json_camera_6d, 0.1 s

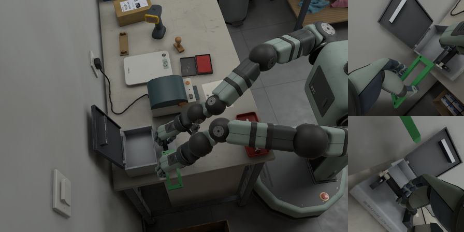R -37 101 1186, -14 49 86, -97 12 -23, 13, tips 12 24 104, 18 50 105, 4 50 105, -11 48 102. L -7 172 1031, 9 50 86, 99 -16 -1, 43, tips 14 -12 105, 17 -68 105, 3 -68 106, -11 -67 102. Base. Camera 1153, -8 -50 -86
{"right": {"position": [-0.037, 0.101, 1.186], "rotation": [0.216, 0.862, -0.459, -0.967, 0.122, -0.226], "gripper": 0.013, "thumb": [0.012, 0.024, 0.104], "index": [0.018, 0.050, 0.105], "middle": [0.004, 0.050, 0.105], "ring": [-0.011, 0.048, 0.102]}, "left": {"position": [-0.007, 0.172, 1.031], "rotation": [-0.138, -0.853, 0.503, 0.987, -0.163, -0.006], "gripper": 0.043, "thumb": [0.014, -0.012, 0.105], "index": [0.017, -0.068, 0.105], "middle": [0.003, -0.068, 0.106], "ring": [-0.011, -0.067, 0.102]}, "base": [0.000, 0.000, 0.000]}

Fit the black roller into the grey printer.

{"right": {"position": [-0.036, 0.104, 1.191], "rotation": [0.222, 0.859, -0.461, -0.965, 0.127, -0.229], "gripper": 0.001, "thumb": [0.012, 0.038, 0.100], "index": [0.017, 0.042, 0.103], "middle": [0.004, 0.048, 0.104], "ring": [-0.010, 0.045, 0.101]}, "left": {"position": [-0.007, 0.171, 1.031], "rotation": [-0.138, -0.853, 0.503, 0.987, -0.163, -0.006], "gripper": 0.028, "thumb": [0.015, -0.033, 0.101], "index": [0.017, -0.056, 0.104], "middle": [0.004, -0.061, 0.104], "ring": [-0.010, -0.064, 0.102]}, "base": [0.000, 0.000, 0.000]}
